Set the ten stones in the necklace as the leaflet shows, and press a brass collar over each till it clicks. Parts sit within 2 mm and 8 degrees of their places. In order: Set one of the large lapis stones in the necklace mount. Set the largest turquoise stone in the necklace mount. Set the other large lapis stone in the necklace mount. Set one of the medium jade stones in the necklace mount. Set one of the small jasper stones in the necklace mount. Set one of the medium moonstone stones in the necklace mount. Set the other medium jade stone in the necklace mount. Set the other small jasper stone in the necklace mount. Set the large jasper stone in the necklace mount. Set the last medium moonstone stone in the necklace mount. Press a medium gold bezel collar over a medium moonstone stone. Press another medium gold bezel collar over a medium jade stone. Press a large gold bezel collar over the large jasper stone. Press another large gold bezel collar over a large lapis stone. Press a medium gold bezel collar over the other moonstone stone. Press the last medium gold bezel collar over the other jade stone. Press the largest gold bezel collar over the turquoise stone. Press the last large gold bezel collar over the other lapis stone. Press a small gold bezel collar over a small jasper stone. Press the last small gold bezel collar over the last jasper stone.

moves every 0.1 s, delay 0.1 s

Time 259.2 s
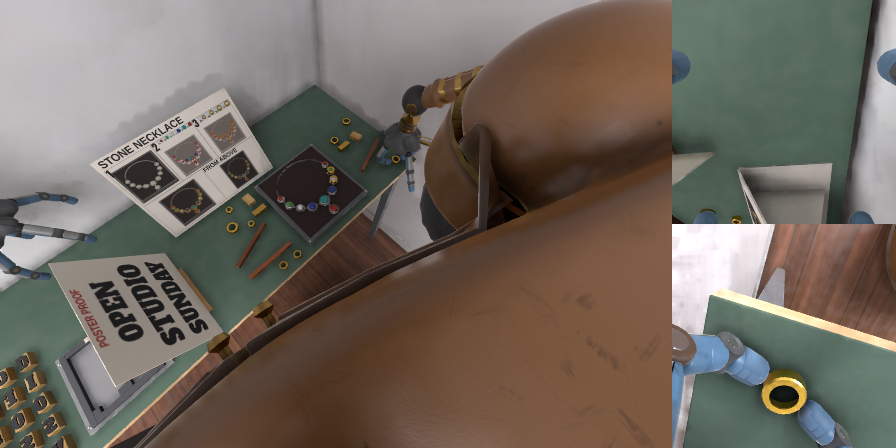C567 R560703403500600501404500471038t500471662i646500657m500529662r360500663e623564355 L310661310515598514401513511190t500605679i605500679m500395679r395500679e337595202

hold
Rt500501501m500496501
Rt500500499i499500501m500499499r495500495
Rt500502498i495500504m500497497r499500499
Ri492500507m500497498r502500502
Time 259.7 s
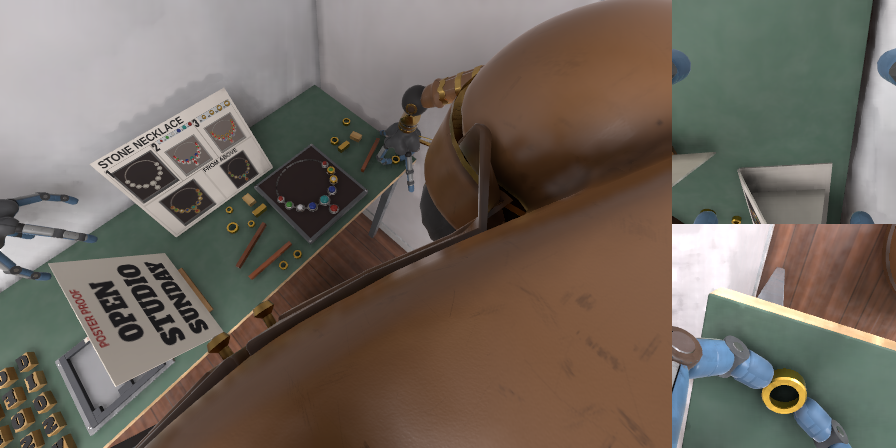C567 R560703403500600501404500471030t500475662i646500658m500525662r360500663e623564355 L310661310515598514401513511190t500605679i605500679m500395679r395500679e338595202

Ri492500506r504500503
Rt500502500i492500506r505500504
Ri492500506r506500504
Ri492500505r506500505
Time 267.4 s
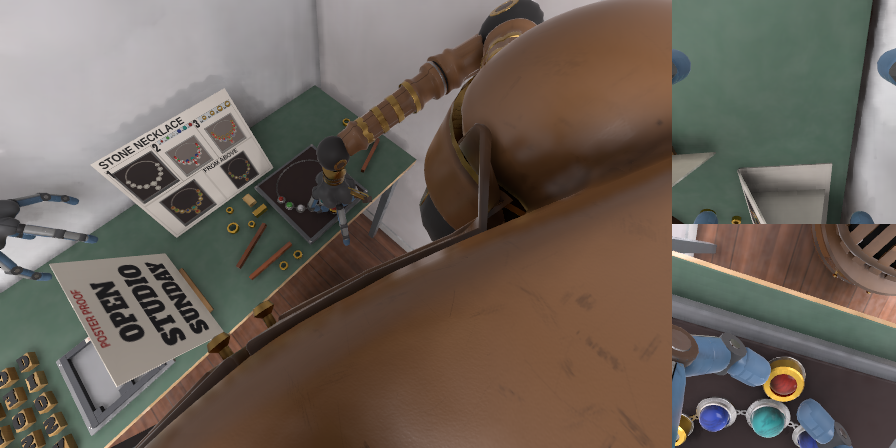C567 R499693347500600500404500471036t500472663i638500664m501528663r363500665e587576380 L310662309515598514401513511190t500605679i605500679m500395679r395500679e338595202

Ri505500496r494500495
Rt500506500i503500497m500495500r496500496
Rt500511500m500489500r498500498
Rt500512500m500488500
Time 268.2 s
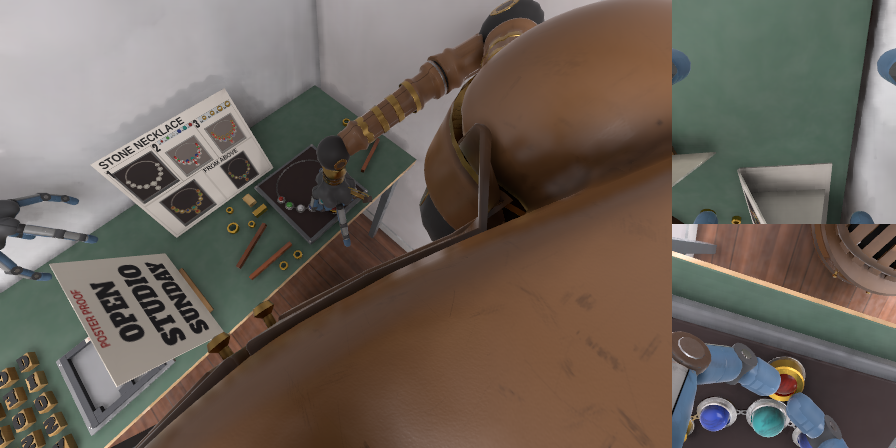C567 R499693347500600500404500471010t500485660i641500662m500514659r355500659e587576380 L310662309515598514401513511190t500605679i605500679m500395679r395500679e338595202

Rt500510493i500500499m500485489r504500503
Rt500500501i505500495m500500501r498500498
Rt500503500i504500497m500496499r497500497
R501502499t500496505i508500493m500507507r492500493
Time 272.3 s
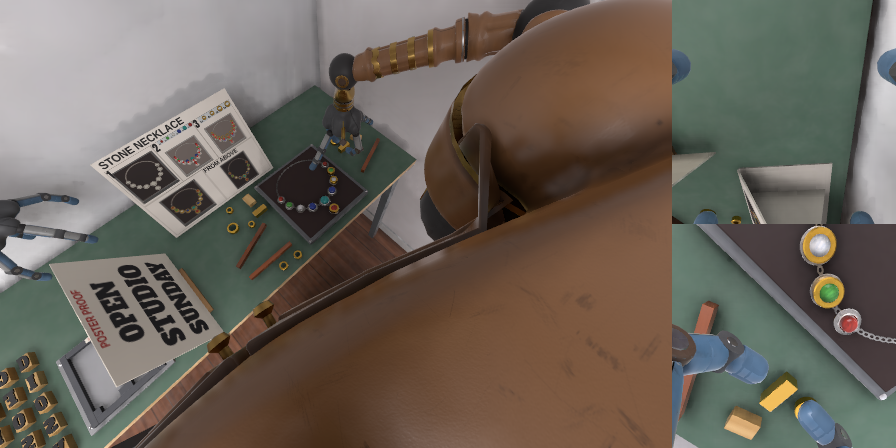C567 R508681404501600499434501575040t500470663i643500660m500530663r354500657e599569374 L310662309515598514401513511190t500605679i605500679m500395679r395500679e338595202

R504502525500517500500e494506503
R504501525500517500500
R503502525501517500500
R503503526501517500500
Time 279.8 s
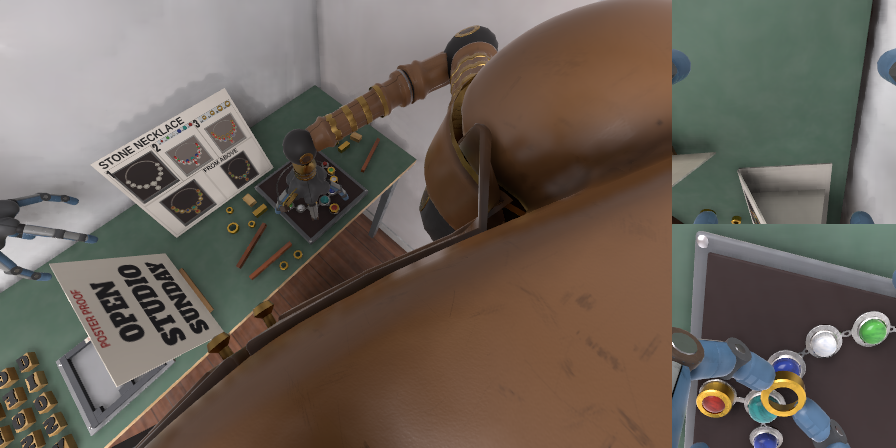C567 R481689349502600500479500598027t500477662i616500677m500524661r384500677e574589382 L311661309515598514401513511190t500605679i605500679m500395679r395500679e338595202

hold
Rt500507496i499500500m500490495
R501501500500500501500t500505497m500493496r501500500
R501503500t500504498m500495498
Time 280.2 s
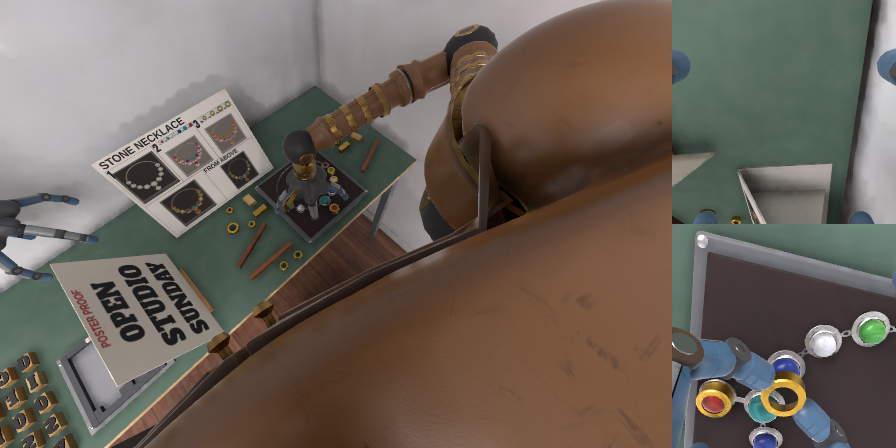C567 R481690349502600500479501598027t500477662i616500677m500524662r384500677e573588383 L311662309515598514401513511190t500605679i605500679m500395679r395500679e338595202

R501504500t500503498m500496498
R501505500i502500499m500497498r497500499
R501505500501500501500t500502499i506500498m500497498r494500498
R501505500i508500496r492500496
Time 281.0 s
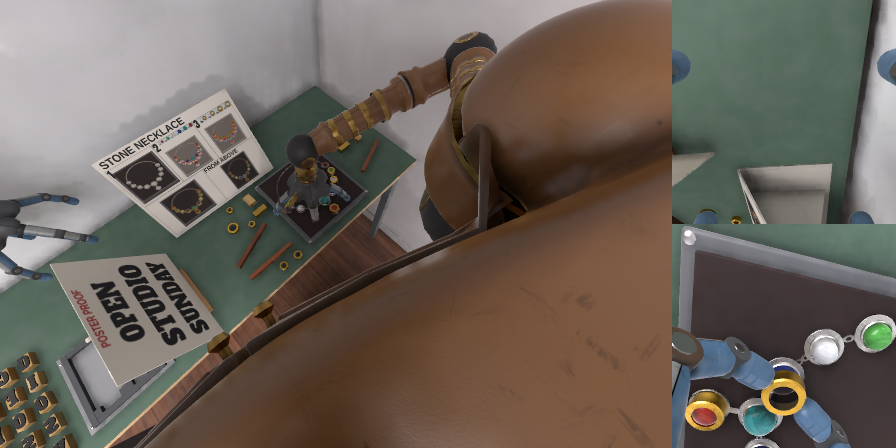C567 R481694350500600500479500598029t500476662i625500673m500525662r376500673e575591381 L311662309515598514401513511190t500605679i605500679m500395679r395500679e338595202

R501503500i505500497r495500497
R501503500t500501500i504500497r496500497
R501504499
R501504499i502500498r498500498
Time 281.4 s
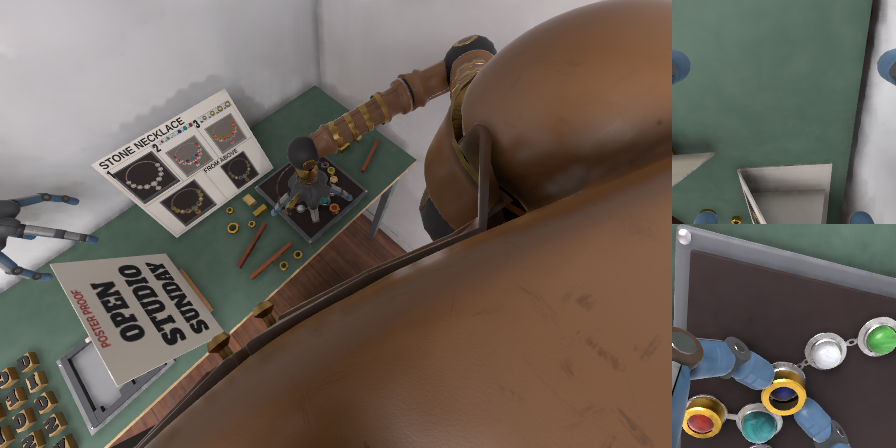C567 R481695350499600500479499598029t500476662i632500668m500525663r367500668e575592381 L311662309515598514401513511190t500605679i605500679m500395679r395500679e338595202

Ri502500499r498500499
R501501500m500499499r499500500
Rt500501500i499500500m500499500r501500501
Rt500499500i498500501m500501500r501500500
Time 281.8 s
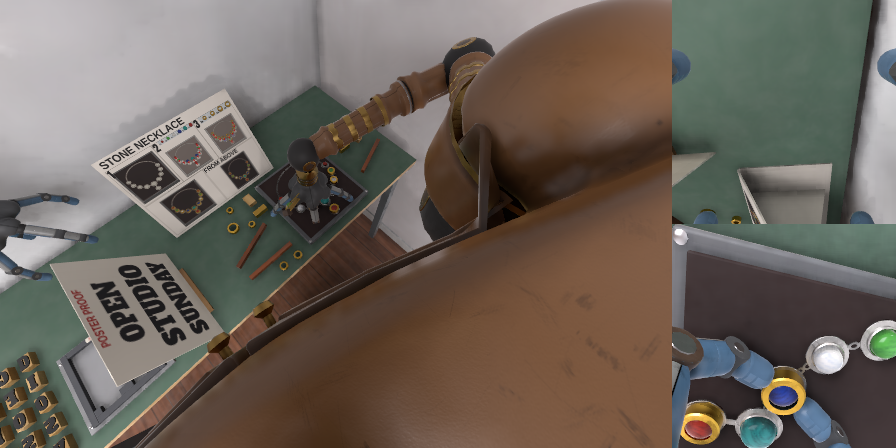C567 R481697350500600500479499598030t500476663i636500666m500525663r364500666e575593381 L311662309515598514401513511190t500605679i605500679m500395679r395500679e338595202

Rt500498500m500501500r502500501
Rt500497500m500502500
Rt500497500m500503500
Rm500502500
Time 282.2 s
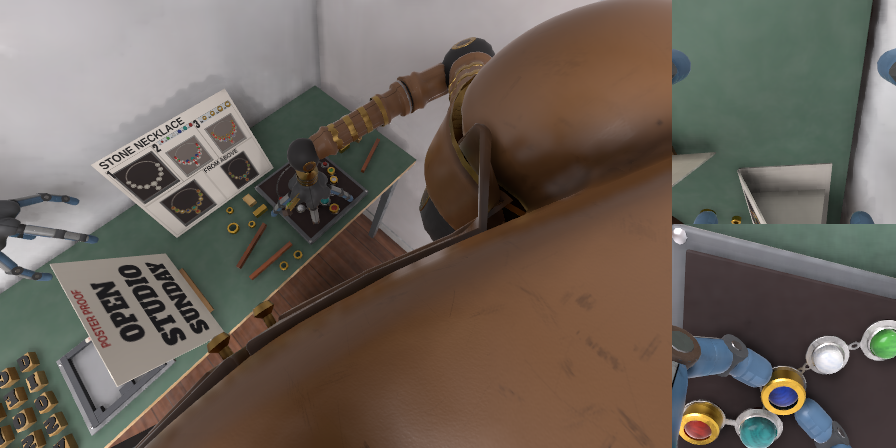C567 R481697350500600501479499598034t500473663i634500667m500527663r365500666e575593381 L311662309515598514401513511190t500605679i605500679m500395679r395500679e338595202

Rr502500501
hold
hold
Rr502500502
hold
R502500500
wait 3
R501496499r501500500
R501491499499500501500e500493502
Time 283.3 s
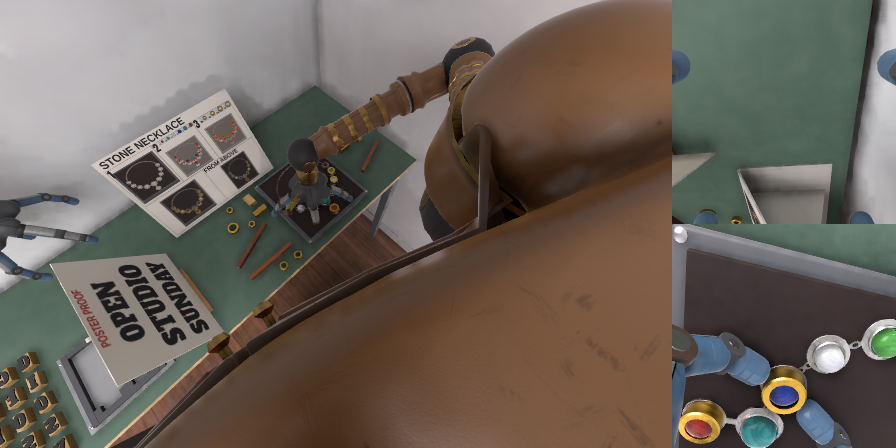C567 R481697350500600501479499598037t500472663i634500667m500528663r366500667e574593381 L311662309515598514401513511190t500605679i605500679m500395679r395500679e338595202

R501491500i502500499r498500498
R501493500i507500495r492500494
R501496499i509500494r491500494
Ri508500494r491500493
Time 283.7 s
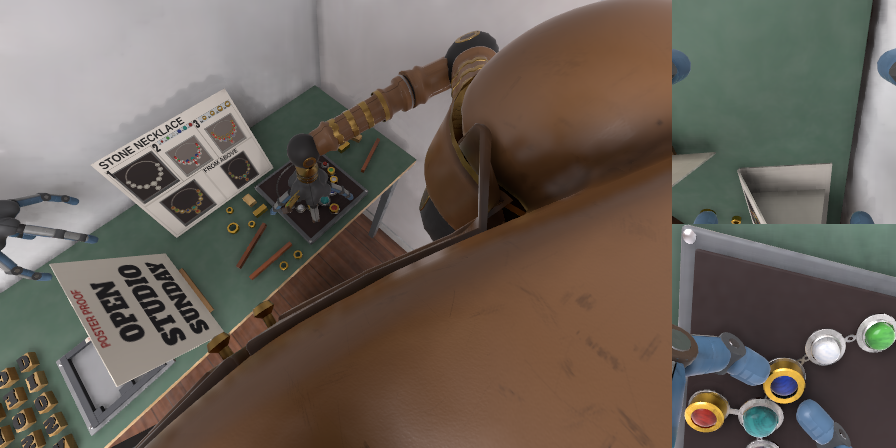C567 R481694350499600500479500598037t500472663i637500665m500528663r365500665e575590381 L311662309515598514402513511190t500605679i605500679m500395679r395500679e338595202

Rt500503500i506500495m500497500r493500495
Rt500509500m500492500
Rt500512500m500488500
Rt500508500m500491500
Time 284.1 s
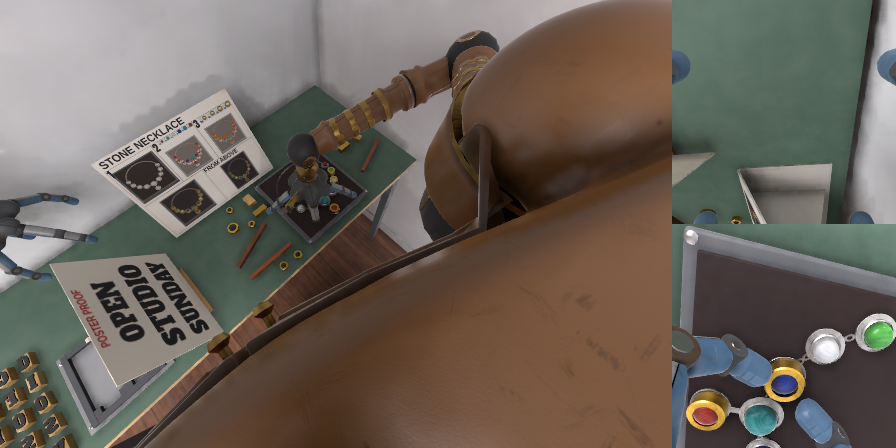C567 R481693350499600500479500598030t500476663i645500658m500525663r354500658e575590381 L311662309515598514401513511190t500605679i605500679m500395679r395500679e338595202

Rt500505497i498500501m500492495r502500502
Rt500502500i500500499m500498500r500501500
Rt500503498i500499500m500495497r501500500
Rt500509494i497500503m500487491r503500503
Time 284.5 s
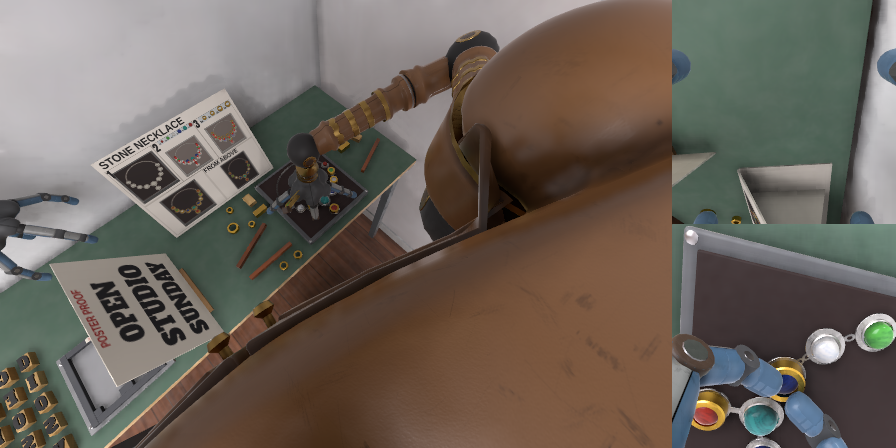C567 R481693350499600500479500598011t500484662i644500659m500515661r354500658e575590381 L311662309515598514401513511190t500605679i605500679m500395679r395500679e338595202

Rt500500501i501500500m500501500r499500499
Rt500504498i497500502m500494497r499500499
Rt500497504i502500498m500505506r497500497
R501503499t500502499i499500501m500497499r501500500
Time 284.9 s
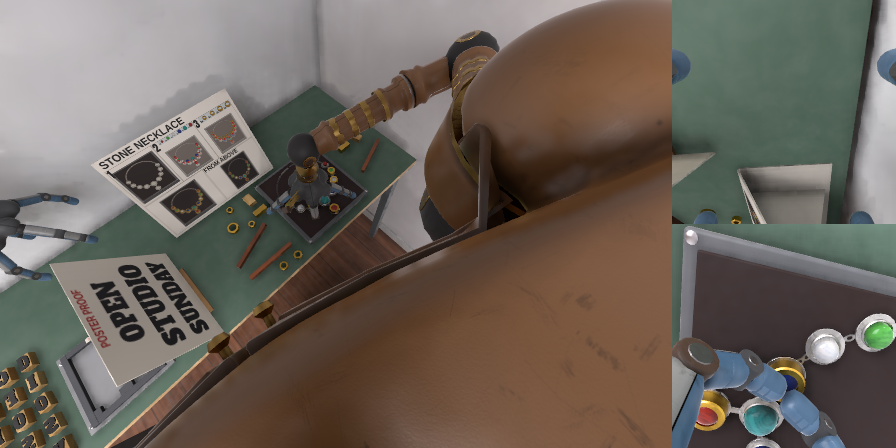C567 R481693350499600500479500598002t500489660i644500659m500510658r356500660e575590381 L311662309515598514401513511190t500605679i605500679m500395679r395500679e338595202

R501507499t500497503i503500498m500505504r498500498
R501509500
R501511501t500496504m500504504
R501513501t500495505m500505505
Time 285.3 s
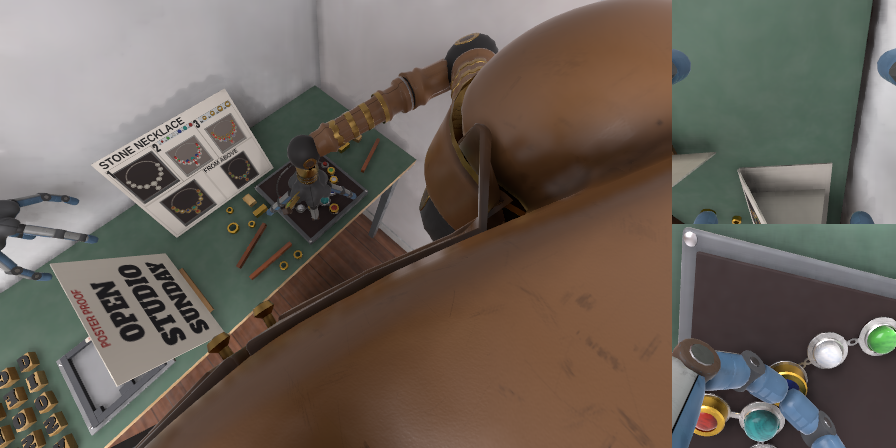C567 R481695350499600500479500598000t500490659i646500658m500510659r355500658e575591382 L310662310515598514401513511190t500605679i605500679m500395679r395500679e338595202

R501515501t500495505m500505505
Rt500500502i498500502m500499501r503500503
R501513501t500502501i496500503m500496500r506500505
R501507501t500500502i497500502m500498502r504500504
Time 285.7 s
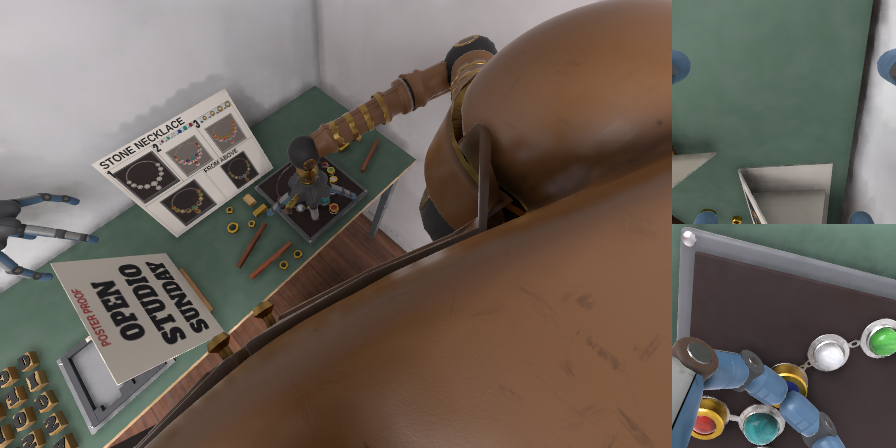C567 R480696350499600499479500598001t500489657i646500658m500510656r355500658e575592382 L310662310515598514401513511190t500605679i605500679m500395679r395500679e338595203

R501500501t500494505i501500499m500506505r499500499
R501495501t500490506i504500497m500512507r496500496
R501491500t500490506m500513507r497500497e497492503
R502493499t500492505r497500497e497494502
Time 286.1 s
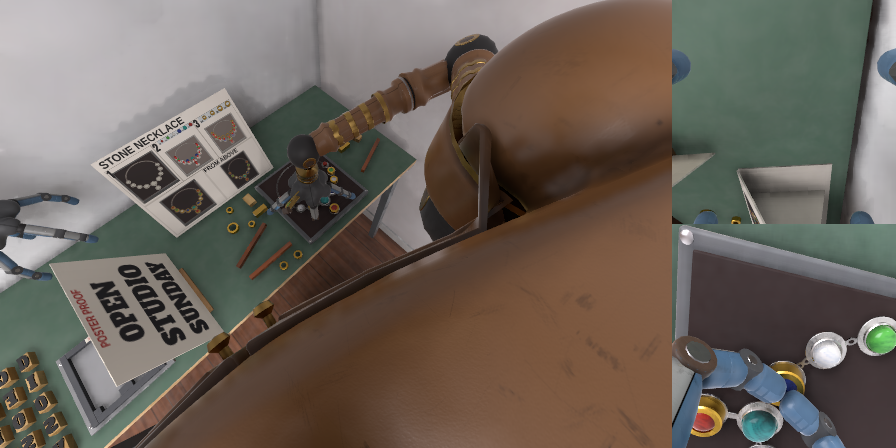C567 R481694350499600499479500598007t500486660i645500658m500513659r358500661e575591381 L310662310515598514402514511190t500605679i605500679m500395679r395500679e338595202

Rt500498501m500503501r497500497
R501499499r497500497
Rt500501499m500499500r497500497
R501500498t500498500m500503500r497500497
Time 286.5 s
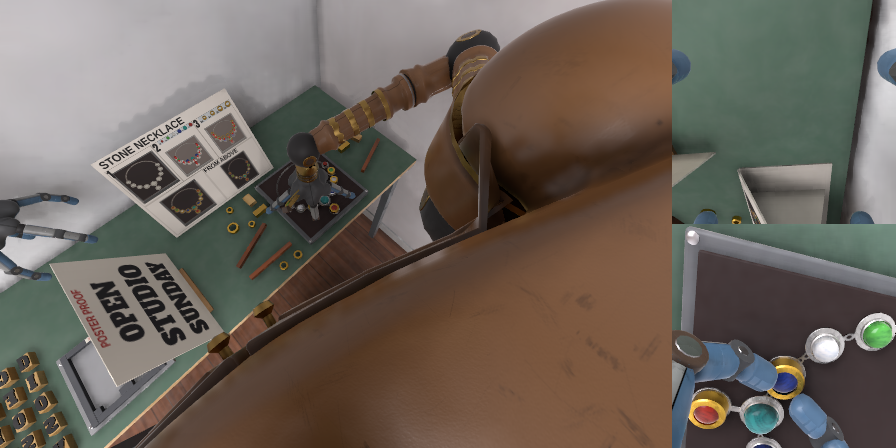C567 R481693350499600500479500598021t500479663i646500658m500520663r360500663e575590382 L310661309515598514401513511190t500605679i605500679m500395679r395500679e338595202

R499499492t500493500m500507500r497500497
R496497484r497500497
R493492473500501500500t500496500
R491487464500502500500r495500496e477510503
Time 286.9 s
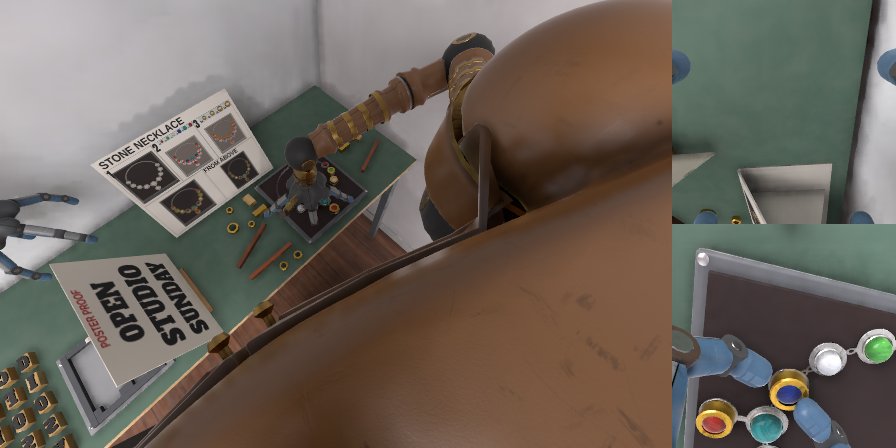C567 R479692345499600500479500598033t500473663i646500658m500526663r363500665e574591382 L310662309515598514401513511190t500605679i605500679m500395679r395500679e338595202

R490484459500502499500r494500495e470511504
R489485455500503499500r495500496e465515503
R489494453500503500500r495500496e462522499
R489504455500503500500r495500496
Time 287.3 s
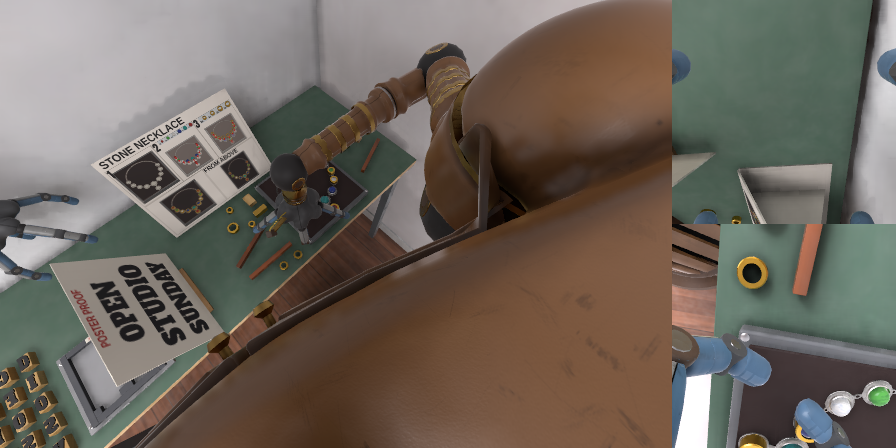C567 R474686326500600500484500599035t500473663i646500658m500527663r359500662e562597383 L311662309515598514401513511190t500605679i605500679m500395679r395500679e338595202

R491513462500502500500r495500496
R493518469500501500500
R496516478500501500500
R498511487
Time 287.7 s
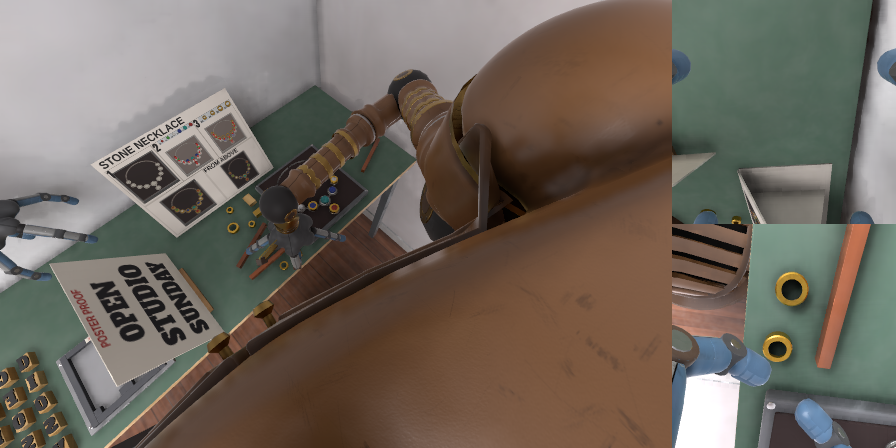C567 R470692310501600500487500599035t500473663i646500658m500527663r356500659e547609380 L311662309515598514402513511190t500605679i605500679m500395679r395500679e338595202

R500505494r498500498
hold
hold
Rr497500497
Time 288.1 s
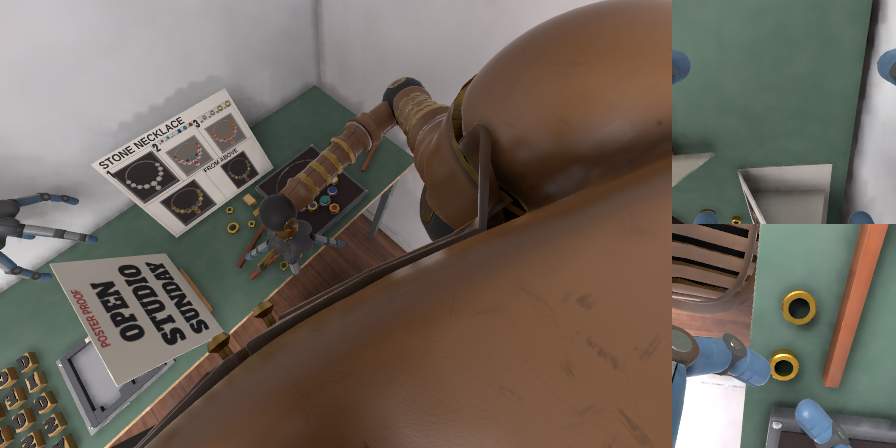C567 R469694308500600500487500599035t500473663i646500658m500527663r356500660e545613378 L311662310515598514402513511190t500605679i605500679m500395679r395500679e338595202

R501501499
R501506499
R501511500e499501499
R501514500e500502499
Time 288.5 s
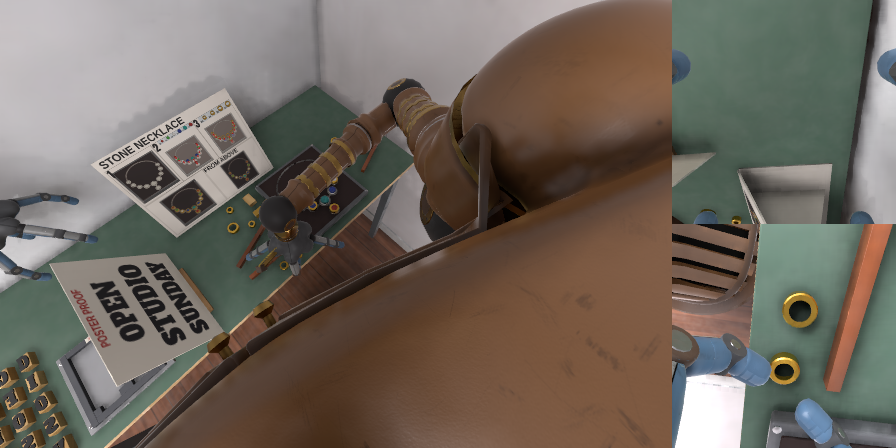C567 R469696308500600500487500599035t500473663i646500658m500527663r356500660e545614378 L311662310515598514402513511190t500605679i605500679m500395679r395500679e338595202

R501515500e501504498
R502514499e501505497
R502511500e501504498
R502508500e501502499
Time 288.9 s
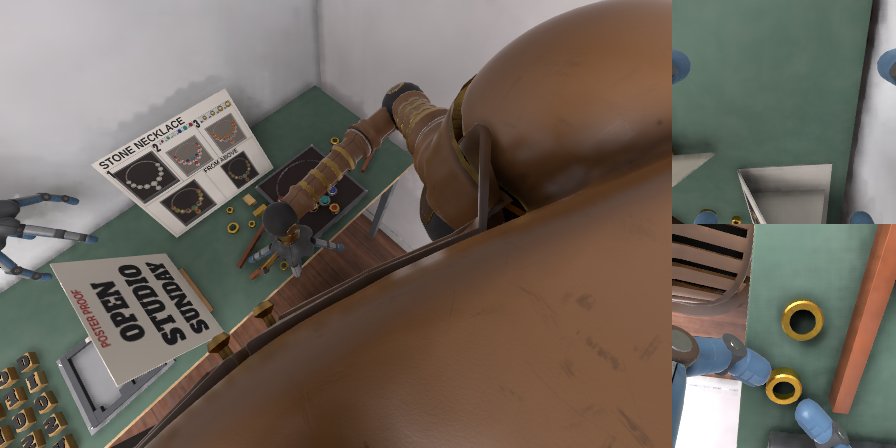C567 R469702308500600500487500599035t500473663i646500658m500527663r356500660e545615377 L311662309515598514402513511190t500605679i605500679m500395679r395500679e338595202

R501505499
hold
R501502500
Rt500504501m500496501r498500498
hold
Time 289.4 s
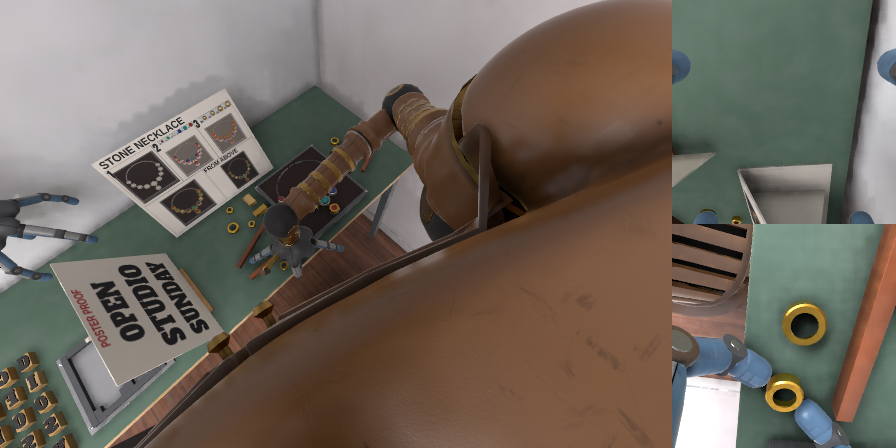C567 R469704308500600500487500599033t500474662i646500658m500527662r356500660e545616377 L311662310515598514402513511190t500605679i605500679m500395679r395500679e338595202

Rt500504501m500496501
Rt500504501m500496501
Rt500500499m500499499
Rt500501498i496500504m501496497r501500500
Ri492500507r504500504
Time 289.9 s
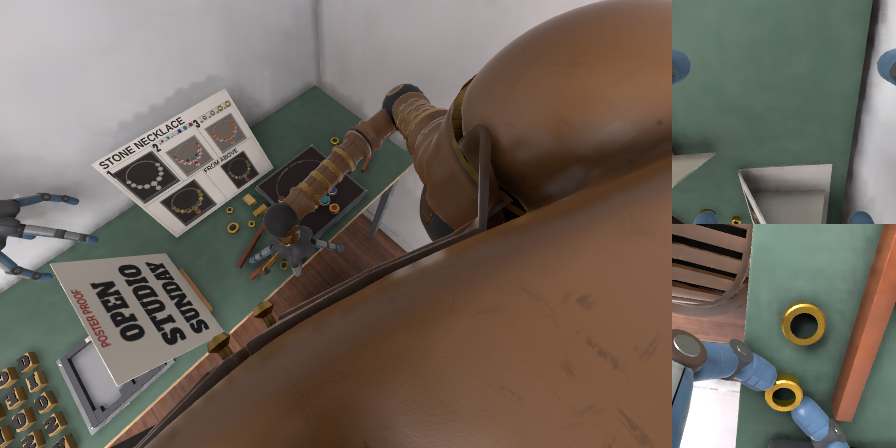C567 R469704308500600500487500599025t500478663i646500658m500523663r357500661e545616377 L311662310515598514402513511190t500605679i605500679m500395679r395500679e338595202

Rt500502499i490500508r506500505
Rt500502500i492500506m500497499r505500503
hold
Ri492500506r504500503
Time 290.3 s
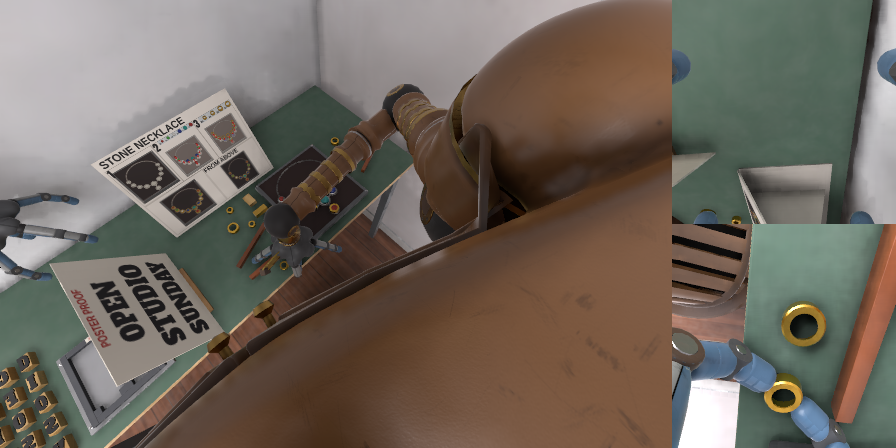C567 R469704308500600500487500599025t500478661i640500663m500522661r364500666e545616377 L311662310515598514402513511190t500605679i605500679m500395679r395500679e338595202

R502497500t500504498i492500506m500493497r507500505
R502490500t500507496m500488493
R501480501500501499500t500508495i492500505r504500502
R501470502500502499500i494500504m500488493r502500501
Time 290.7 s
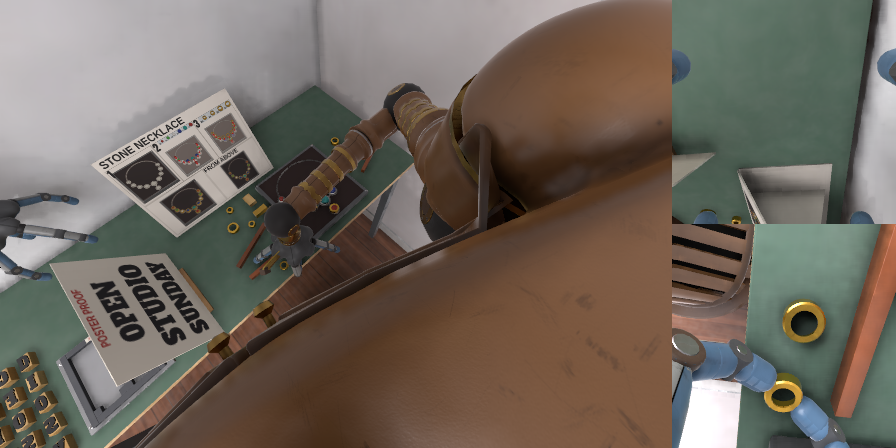C567 R469703308499600500487500599024t500478662i635500667m500522662r370500670e546616377 L311662310515598514402513511190t500605679i605500679m500395679r395500679e338595202

R502468510500505500500i494500503r503500502e504486506
R502474522500508500500i494500503r505500503e513483507
R502483533500511499500i495500503r504500502e522485506
R503492541500515499500i494500503r502500501e528489502
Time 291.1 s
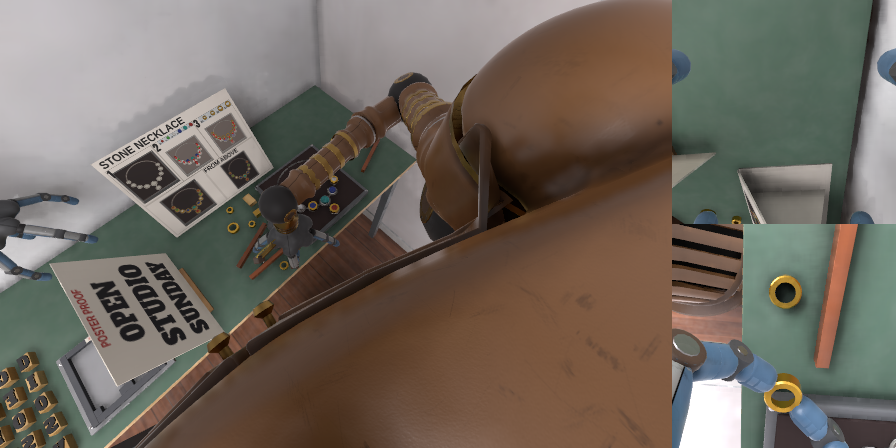C567 R469689313500600500494500600023t500479662i625500673m499521662r375500673e549610380 L311662310515598514402513511190t500605679i605500679m500395679r395500679e338595202

R503498546500517500500r502500501e531491500
R503501547500517500500e529493498
R503503545501515500500i497500501r502500501e523495497
R501504542501512500500e517496498
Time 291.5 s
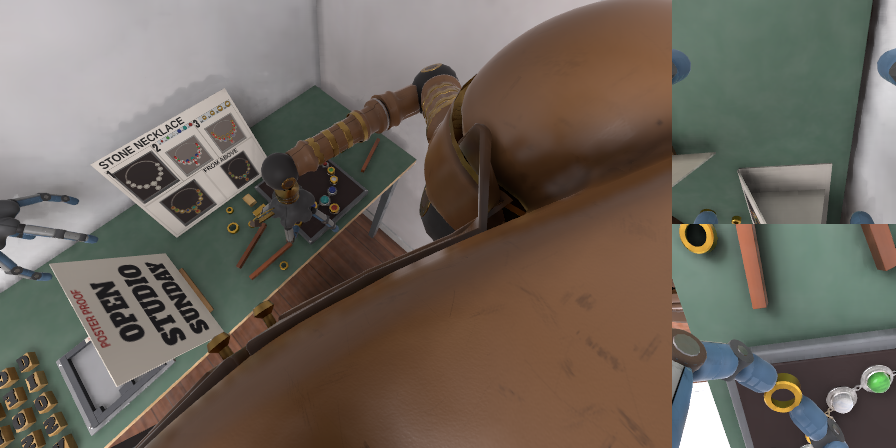C567 R470687330500600499516501599023t500479662i619500676m499521662r378500675e562606379 L311662309515598514402513511190t500605679i605500679m500395679r395500679e338595202

R500504533501509500500i497500501r502500500e511498499
R500503522501505500500e506498500
R501502512501502500500r502500501
R501500504r504500502
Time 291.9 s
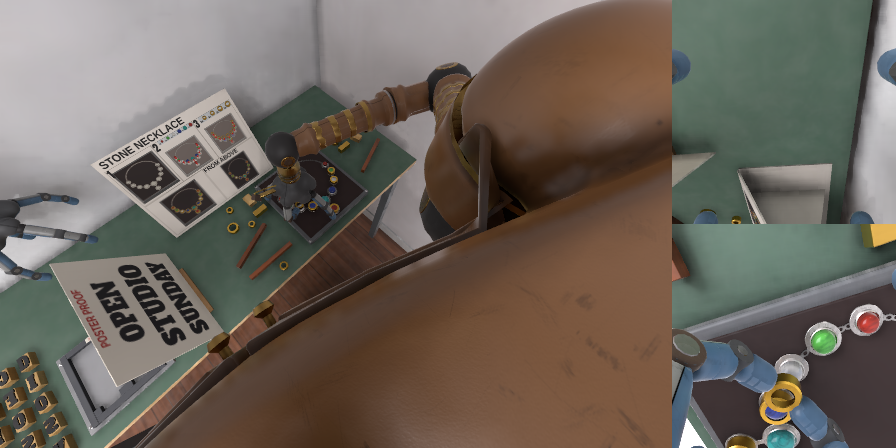C567 R470689347501600499533500594023t500479662i616500677m499521662r381500676e568605378 L311662309515598514401513511190t500605679i605500679m500395679r395500679e338595202

hold
hold
hold
R501502499t500506497m501491495
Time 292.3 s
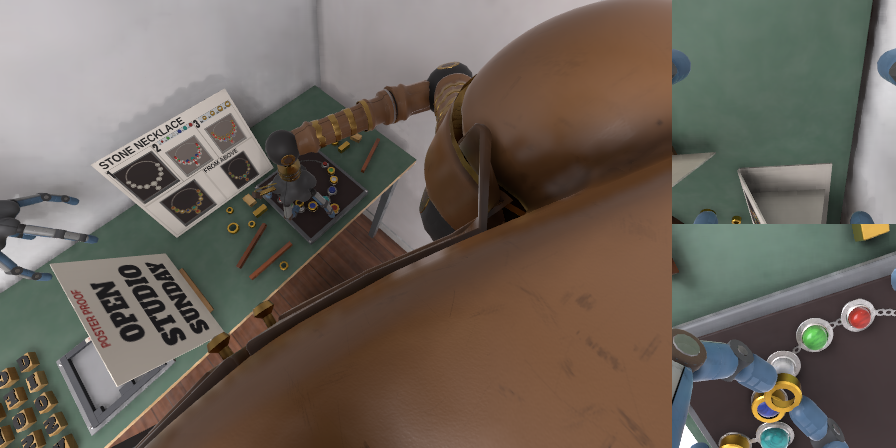C567 R470690349501600500533500594023t500479662i615500677m499521662r384500677e568604379 L311662309515598514401513511190t500605679i605500679m500395679r395500679e338595202

R501504499t500504498m501494497
R501504499t500503498m501495497
R501504500t500502498i501500500m500496498r499500499
R501505500t500502499i504500498m500497498r496500498
